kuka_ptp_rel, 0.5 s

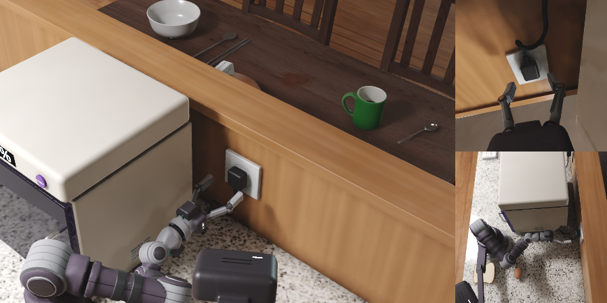R joints 54 106 44 111 -78 -39 -137, 386 -10 142, 99 1 11, -1 100 0, 60. Camera -343 -602 1036, 59 48 -65, 64 -77 3

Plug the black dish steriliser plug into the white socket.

PTP_REL {A1 4.78, A2 -5.29, A3 0.70, A4 16.44, A5 -1.38, A6 -9.72, A7 -7.76}
